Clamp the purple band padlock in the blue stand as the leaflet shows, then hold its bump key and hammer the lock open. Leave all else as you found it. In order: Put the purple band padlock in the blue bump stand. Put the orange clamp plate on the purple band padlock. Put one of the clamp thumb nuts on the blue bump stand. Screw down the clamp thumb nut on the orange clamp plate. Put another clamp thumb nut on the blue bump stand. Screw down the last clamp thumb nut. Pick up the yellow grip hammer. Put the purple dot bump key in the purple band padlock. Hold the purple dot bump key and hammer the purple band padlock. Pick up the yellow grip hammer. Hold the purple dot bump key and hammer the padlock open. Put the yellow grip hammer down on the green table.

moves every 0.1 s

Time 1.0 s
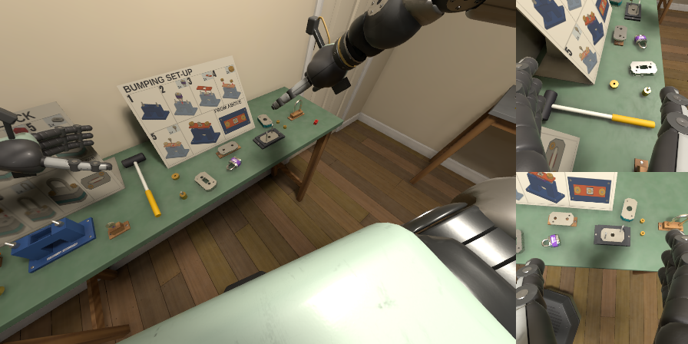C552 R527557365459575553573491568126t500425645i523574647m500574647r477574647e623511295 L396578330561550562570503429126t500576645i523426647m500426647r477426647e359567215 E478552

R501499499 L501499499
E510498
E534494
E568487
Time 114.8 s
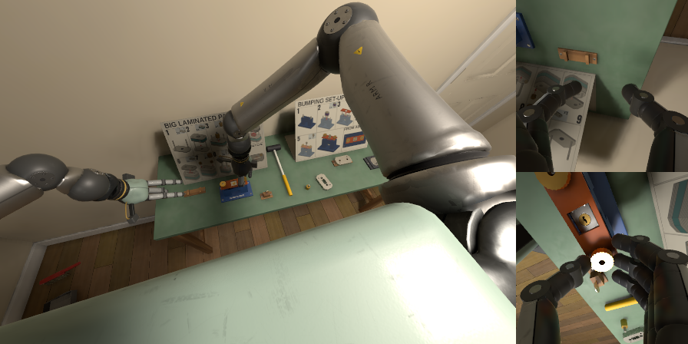C558 R487659341501600500513500599021t500480644i523518646m500519647r477517646e540534339 L408645314512595529404518480044t500531645i523397629m500470647r477397629e359560235 E484558

R502500500500523500500
R501499500500544500500t500509497m500494498r500497499
R502499500501553500500t500507498
R502499501501555500500
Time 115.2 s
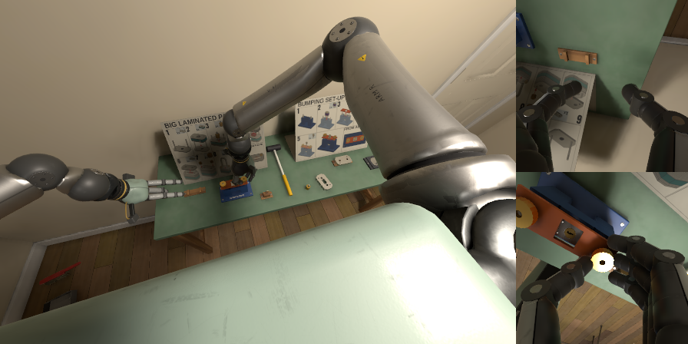C558 R486659341500600500569500572020t500481644i523515645m500519646r477513645e544539341 L408645314512595529404518480044t500531645i523397629m500470647r477397629e359560235 E484558

R502499501500556500500t500506498
R502499500500556500500t500506498i500501500m500495499r500501500
R502499500500555499500t500505498m500496499
R503500500500556499500t500505499r500501501
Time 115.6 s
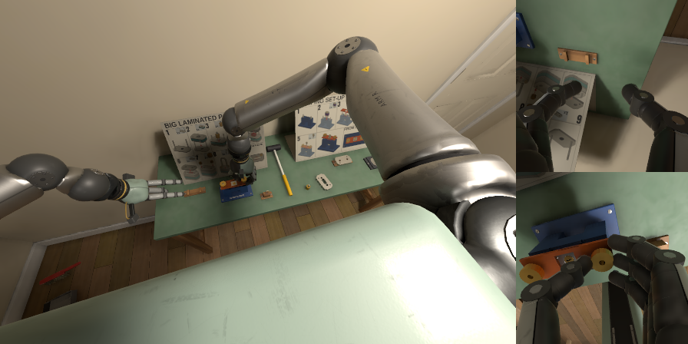C558 R486659341501600500600499496020t500481644i523515645m500519647r477514645e548546342 L408645314512595529404518480044t500531645i523397629m500470647r477397629e359560235 E484558

R503499501500554500500r500501501
R503499500500555500500
R503500499500556499500i500501500e503514500
R502500499500556499500t500504499
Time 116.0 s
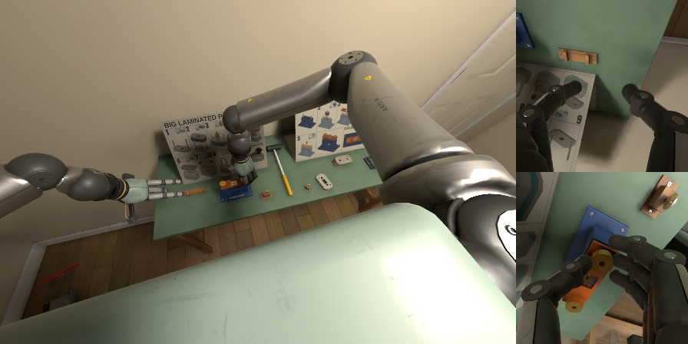C558 R486658341501600500565500424020t500480645i523516645m500519647r477515646e552552342 L408644314512595529404518480044t500531645i523397629m500470647r477397629e359560235 E484558

R502499499500554500500m500497499r500501500
R502499499500555500500t500503499i500501501
R502500499500556499500e500511499
R502500499500555499500m500496499e499504499
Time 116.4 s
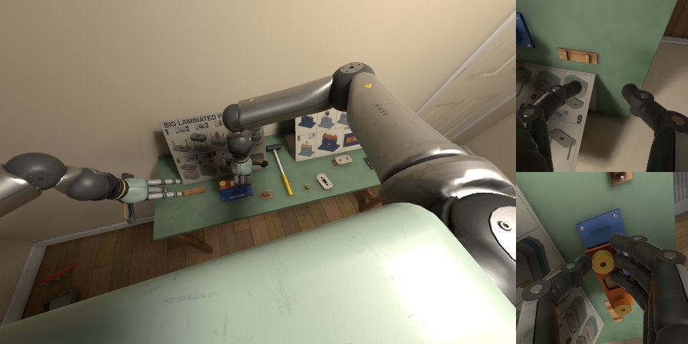C558 R487658341501600500488500401021t500481645i523517646m500519647r477516646e554557341 L408644314512595529404518480044t500531645i523397629m500470647r477397629e358560235 E484558

R501499499500555500500e498500500
R501499499501556500500m500495499e498498500
R501499500500555500500e498500500
R501500500500555500500e498501500
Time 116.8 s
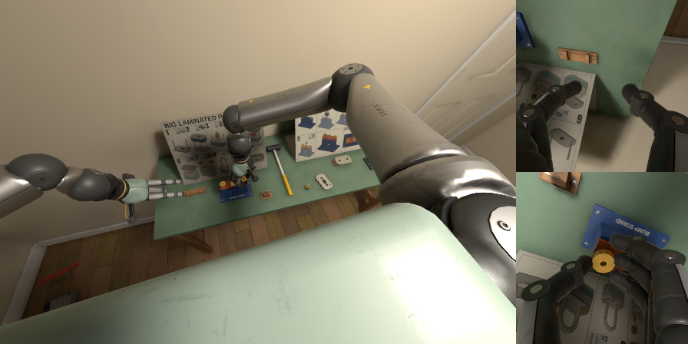C558 R487659341501600500418500443021t500481644i523517646m500520647r477516646e553558342 L408645314512595529404518480044t500531645i523397629m500470647r477397629e359560235 E484558

R501500500500555500500m500496499e499500500
R501499500500554500500
R501499501500556500500e499499500
R501500500500555500500t500502500m500494499
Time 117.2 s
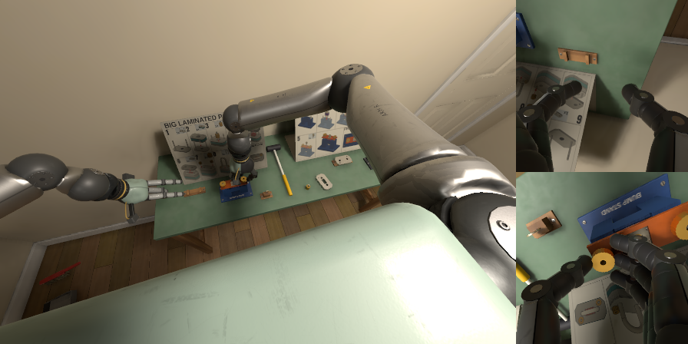C558 R486659342501600500403501522021t500481645i523517646m500520647r477516646e554558341 L408645314512595529404518480044t500531645i523397629m500470647r477397629e359560235 E484558

R501499500501555500500e498500500
R501500499500555500500e498499500
R501500499500555500500t500503499m500496499
R501500498500552500500t500503499
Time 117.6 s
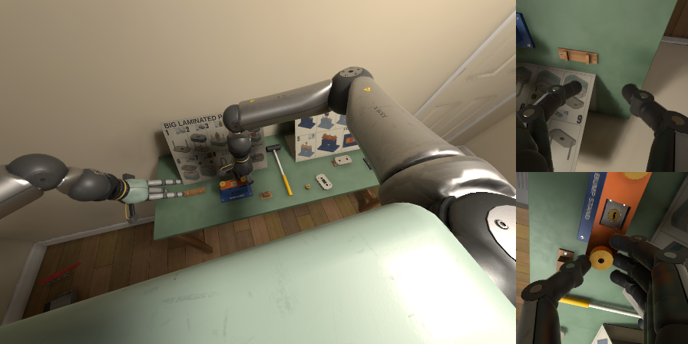C558 R487659342501600500450500587020t500480645i523517646m500518647r477516646e554559341 L408645314512595529404518480044t500531645i523397629m500470647r477397629e358560235 E484558

R501499499500532500500t500502499m500498499
R500500499500511500500i500501500r500501500
Re498498500
Rt500503499
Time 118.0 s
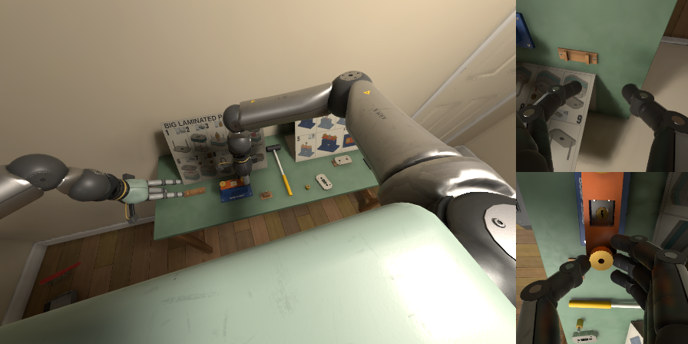C558 R487659342501600500467501594021t500479645i523518646m500518647r477516646e554562341 L408645314512595529404518480044t500531645i523397629m500470647r477397629e358560235 E484558

Rt500505499i500499500m500497499r500499500
Rt500504499m500498499
R500499499500494500500t500501500i500499500m500499500r500499500
R500499500500486500500t500499500i500501500m500501500r500501500
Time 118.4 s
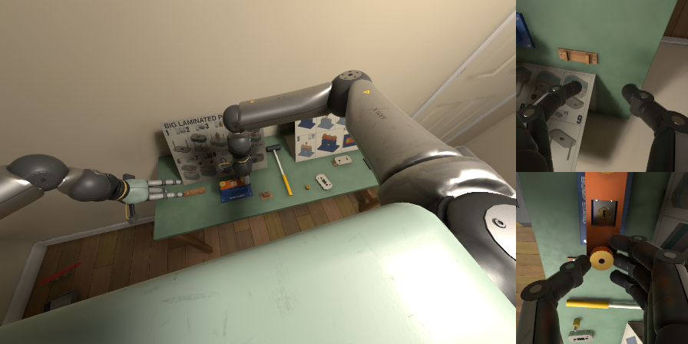C558 R487659342501600500461501592022t500479645i523517646m500519647r477516646e554561341 L408645314512595529404518480044t500531645i523397629m500470647r477397629e358560235 E484558

R500499500500470501500i500502500r500502500
R501499499500454501500t500499500m500501500e495488502
R502499499500446500500t500499500i500502500m500501500r500502500
R501499499500446500500t500496500i500504500m500503500r500504500
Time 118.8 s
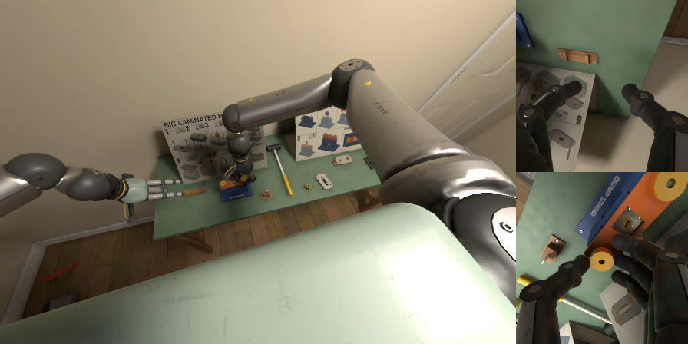C558 R487658342501600500412501547025t500478645i523519646m500520647r477518646e553556342 L408644314512595529404518480044t500531645i523397629m500470647r477397629e359560235 E484558

R501499499500445501500t500496500i500504500m500504500r500504500
R502500499500446501500r500504500e493486501
R501499499500446500500i500502500r500503500
R501499498500446500500
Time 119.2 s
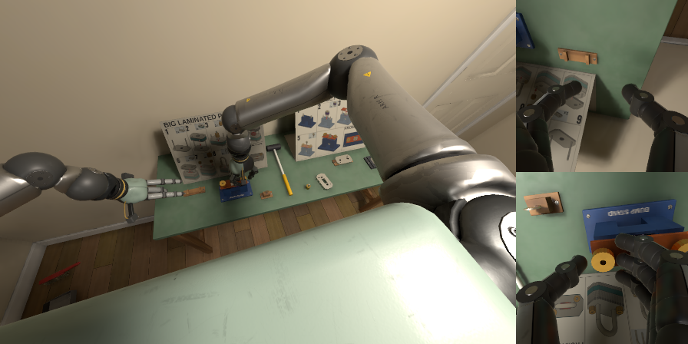C558 R486658342501600500405501469031t500474645i523523646m500523647r477522646e550550342 L408644314511595529404518480044t500531645i523397629m500470647r477397629e358560235 E484558

R501499498500445500500r500502501e492486500
R502499499500445501500
R501499500500446501500i500501500
R502500499500446500500e489486498
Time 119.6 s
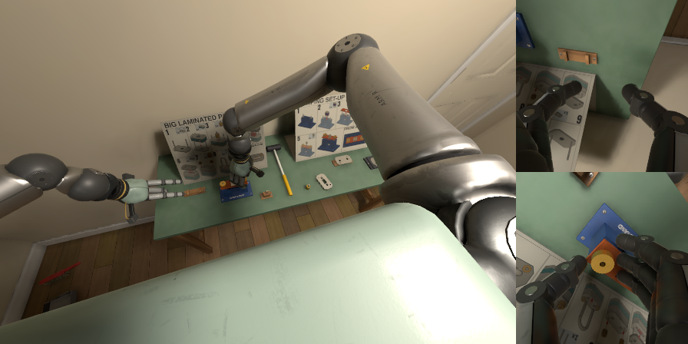C558 R487659341500600500459500409032t500474645i523524646m500524647r477524647e548545341 L408645314512595529404518480044t500531645i523397629m500470647r477397629e359560235 E484558

R501499499500445500500
R501499499500446500500
R501499499500446501500
R501499499500446501500e497494499
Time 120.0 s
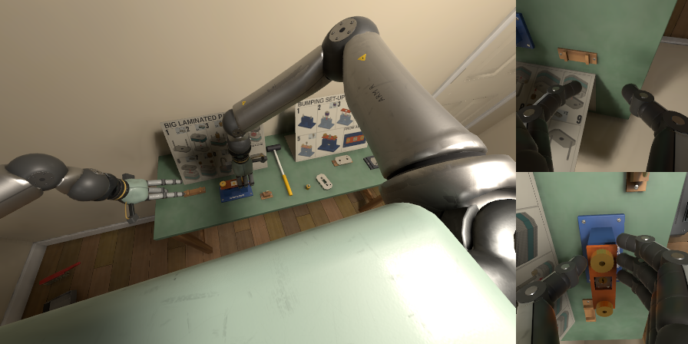C558 R487659341501600500538500408032t500474645i523524646m500524647r477524647e544538340 L408645314512595529404518480044t500531645i523397629m500470647r477397629e359560235 E484558

R502500499500445500500e499501500
R502499500500446500500e499502500
R501499500500446500500e499501500
R501499499500446501500e500499500
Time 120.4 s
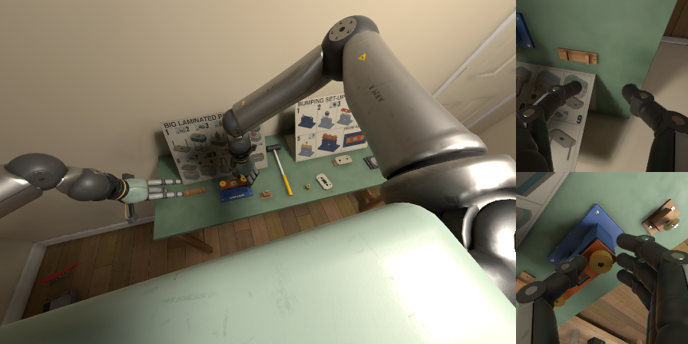C558 R487659342501600500594499465032t500474645i523524646m500524647r477524647e543538340 L408645314512595529404518480044t500531645i523397629m500470647r477397629e359560235 E484558

R501499499500446501500e499501500
R501499499500447500500e499501500
R502500499500446500500e499501500
R502500499500445501500e500502500
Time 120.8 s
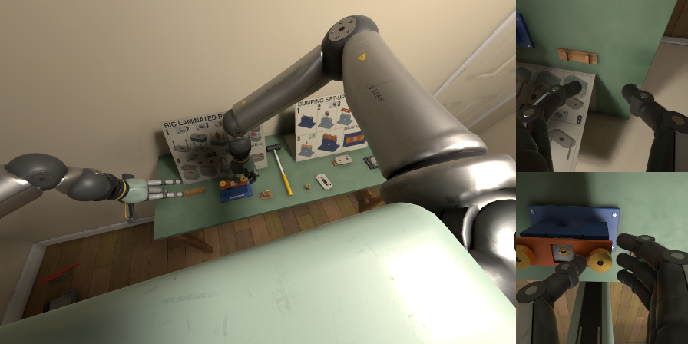C558 R487659341501600500590499544032t500474645i523524646m500524647r477524647e543538340 L408645314512595529404518480044t500531645i523397629m500470647r477397629e359560235 E484558

R501499500500447501500e499502500
R501499500500447500500e498503500
R501499499500446500500
R501500499500449501500
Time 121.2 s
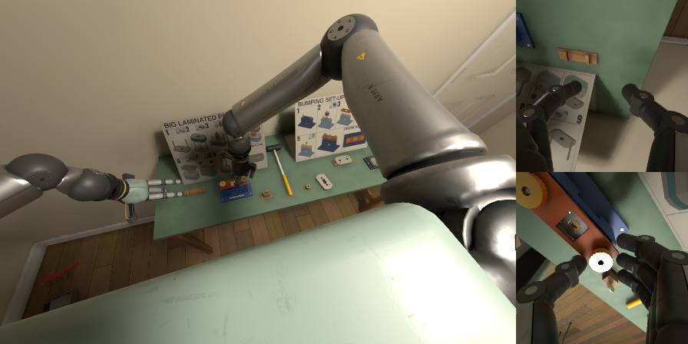C558 R487659342501600500530500595032t500474645i523524646m500524647r477524647e543537340 L408645314512595529404518480044t500531645i523397629m500470647r477397629e359560235 E484558

R501499499500469501500
R501499499500489500500
R502499499500498500500
hold
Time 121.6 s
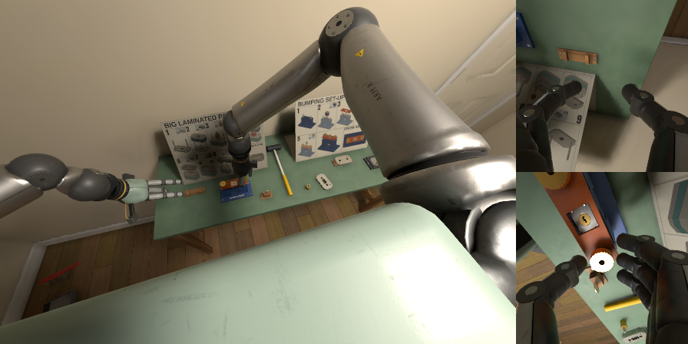C558 R487659341501600500512500599032t500474645i523524646m500524647r477524647e541535340 L408645314512595529404518480044t500531645i523397629m500470647r477397629e359560235 E484558

Rt500503500i500499500m500497500r500497500
Rt500506500i500495500m500494500r500494500
hold
Rt500505500i500495500
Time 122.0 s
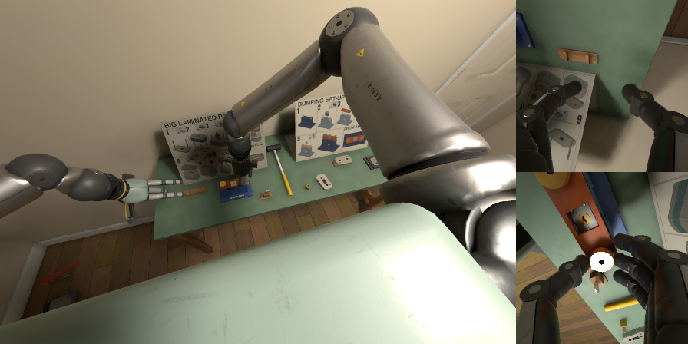C558 R487659341501600500512500599023t500479645i523520646m500519647r477519647e542535340 L408645314512595529404518480044t500531645i523397629m500470647r477397629e359560235 E484558

Rt500503499i500499500m500498499r500498499
Rt500505498i500499500m500497499r500498499
R501499500500504500500t500506497i500499499m500496498r500497499
R501499500500523500500t500505498
R501499500500544500500t500505499i500498500m500495499
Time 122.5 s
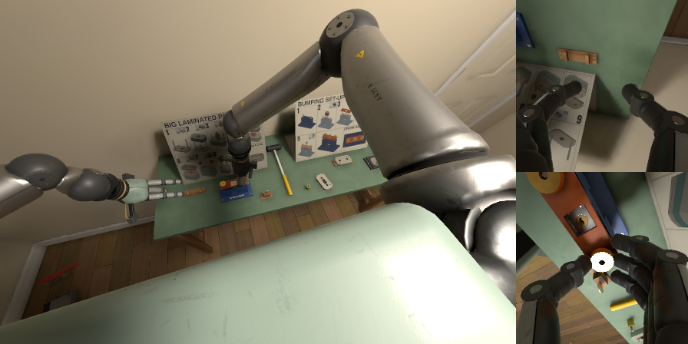C558 R487659342501600500527500596021t500480645i523518646m500519647r477516646e543537340 L408645314512595529404518480044t500531645i523397629m500470647r477397629e359560235 E484558

R501499500500553500500t500506499i500499500r500498500
R502499500501555500500t500507498i500499500m500494499
R502499500501555499500t500506498m500495499
R502499500500556499500t500505498m500496499
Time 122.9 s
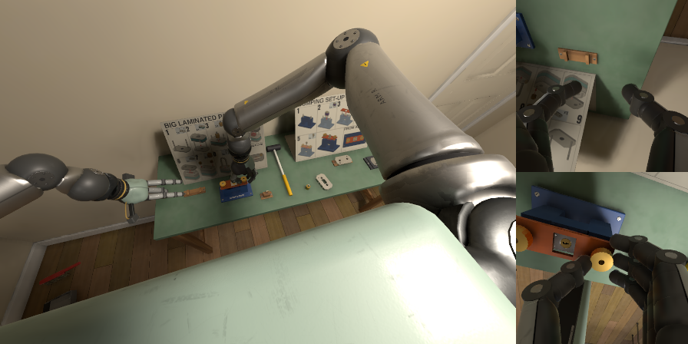C558 R487659341501600500588499548020t500480645i523517646m500518647r477514646e547544341 L408645314512595529404518480044t500531645i523397629m500470647r477397629e359560235 E484558

R502499501500556500500t500504499i500501500m500497499r500501500
R502500501500556500500t500503499r500502500
R502500500500555500500t500502499i500502500m500498499e506512500
R502499500501556499500
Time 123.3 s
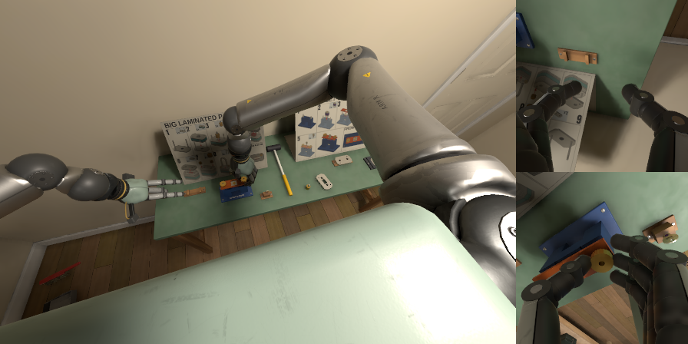C558 R486659341500600500594500467021t500480645i523518646m500519647r477516646e551550342 L408645314512595529404518480044t500531645i523397629m500470647r477397629e359560235 E484558

R502499500500556499500t500503499
R502500499500555500500t500505498i500499500m500496499r500499500
R502500499500555500500t500506498i500498500m500495499
R501500499500555500500t500507498
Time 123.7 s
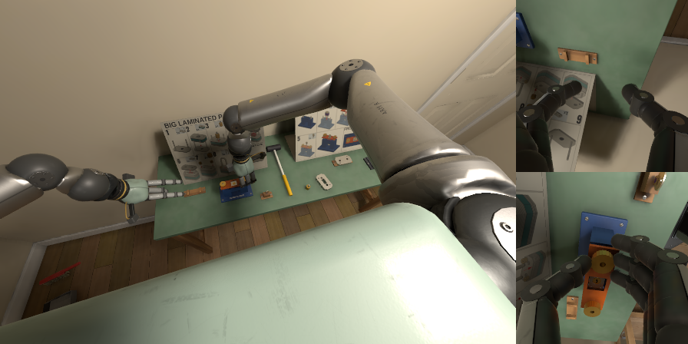C558 R487659341500600500539500408021t500480645i523518646m500519647r477515646e553557341 L408645314512595529404518480044t500531645i523397629m500470647r477397629e359560235 E484558

R501499499500555500500r500499500e501510499
R501499499500555500500t500505499m500494498e498500500
R501500499500555500500t500504499m500494498e498499500
R500500499500556500500t500503499m500495498e497498500
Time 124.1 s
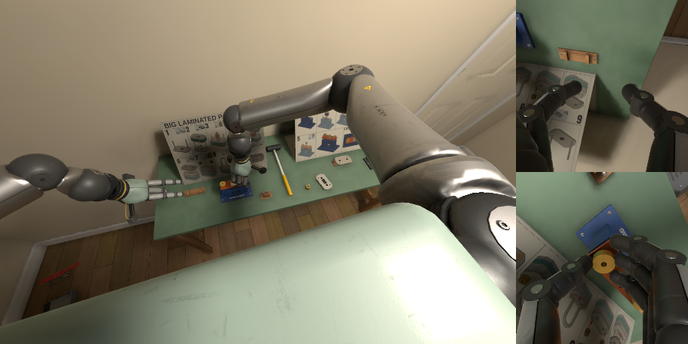C558 R487659341500600500457500410021t500481645i523517646m500520647r477515646e554559341 L408645314512595529404518480044t500531645i523397629m500470647r477397629e359560235 E484558

R500499499500555500500t500502499i500501500r500501500
R501499500500556500500m500495499e498500500
R501500500500556500500e498500500
R500499501500556500500e498499500
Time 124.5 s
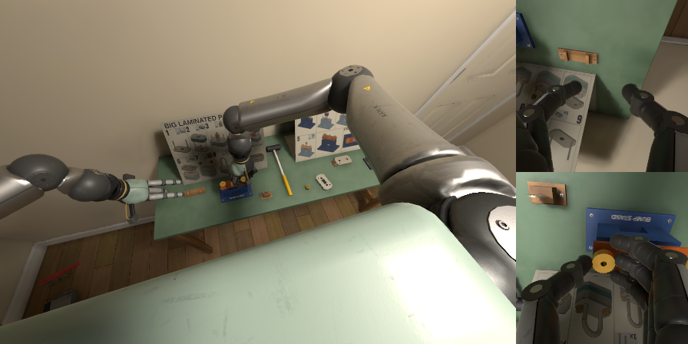C558 R486660341500600500404500471022t500481645i523518646m500520647r477515646e554559341 L408645314512595529404518480044t500531645i523397629m500470647r477397629e359560235 E484558

R501499501500555500500t500503499m500493498e499500500
R501499501500556500500t500504499i500499500r500499500e499502500
R502500499500556500500t500505499e499500500
R502500499500555500500m500495499
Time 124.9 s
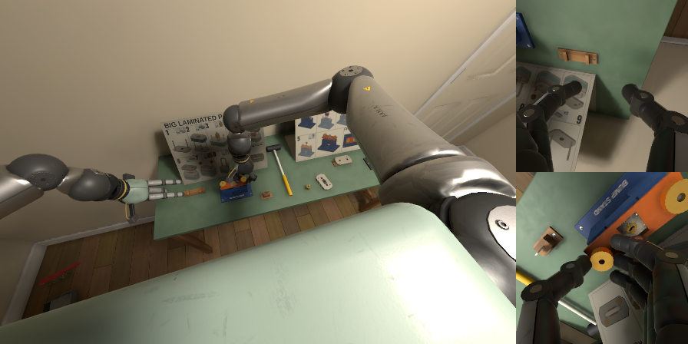C558 R487660341500600500414500551020t500480645i523517646m500518647r477515646e554559341 L408645314512595529404518480044t500531645i523397629m500470647r477397629e359560235 E484558

R501499499500555500500e501509499
R501499499500552500500m500496499
R501500500500532500500t500504499i500501500r500501500
R501500500500511500500t500503499m500497499
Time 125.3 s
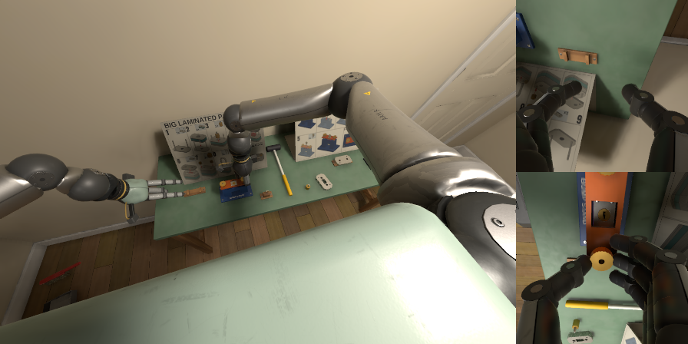C558 R487659342500600500466500594020t500480645i523517646m500518647r477515646e555562341 L408645314512595529404518480044t500531645i523397629m500470647r477397629e358560235 E484558

hold
Rt500502499
R501499500500499500500m500498499
R501499499500494500500t500501500m500499500
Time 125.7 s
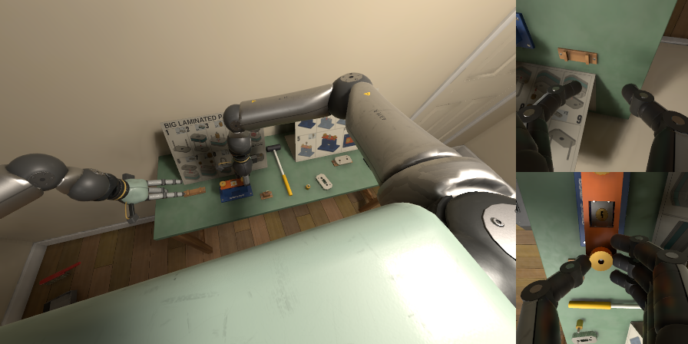C558 R487659342500600500467500594021t500479645i523518646m500518647r477516646e555562341 L408645314512595529404518480044t500531645i523397629m500470647r477397629e359560235 E484558

R501499499500486500500t500501500m500501500
R501499499500469500500t500499500i500501500r500501500e497492501
R501499499500454500500m500501500
R501499499500447501500t500499500i500502500m500501500r500502500e493485502
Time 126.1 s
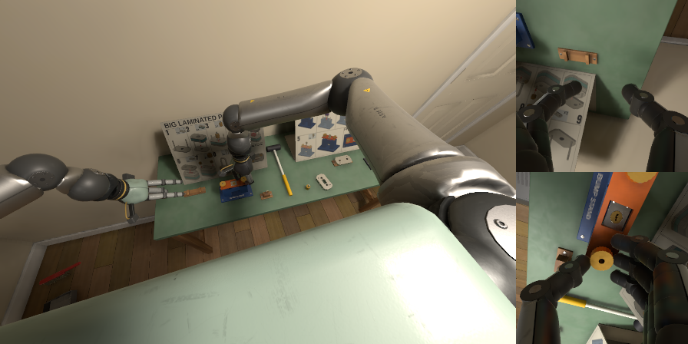C558 R486659342501600500431501572024t500478645i523519646m500520647r477516646e554559341 L408645314512595529404518480044t500531645i523397629m500470647r477397629e359560235 E484558

R501499499500445501500t500497500i500504500m500503500r500504500
R501499499500445500500t500496500i500504500m500505500r500505500
R501499499500446500500r500505500
R501499499500447501500m500502499r500504500e495486500
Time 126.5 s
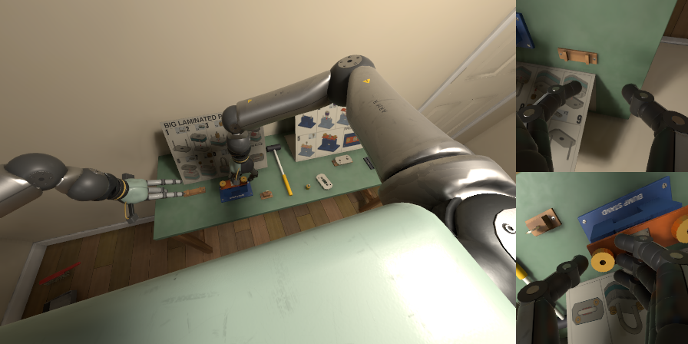C558 R486659342501600500400501498031t500475645i523522646m500524647r477521646e552553342 L408645314512595529404518480044t500531645i523397629m500470647r477397629e359560235 E484558

R502499499500446501500
R502499499500446500500i500501501
R502500499500445500500
R500499499500446501500e491484499
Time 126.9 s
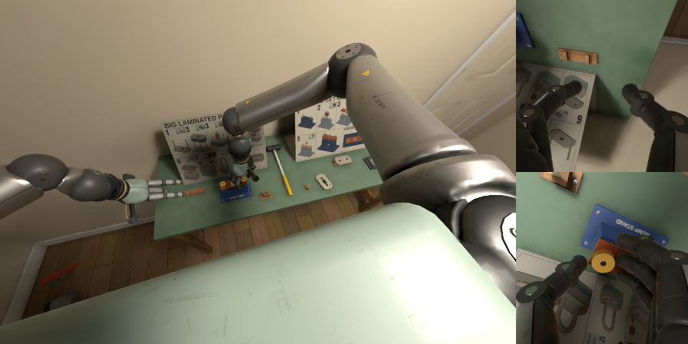C558 R487659342501600500433500425032t500474645i523524647m500524646r477523646e549548342 L408645314512595529404518480044t500531645i523397629m500470647r477397629e359560235 E484558

R501499499500447500500r500501501
R502499499500446500500
R501499499500446501500
R501499499500447501500e488486497
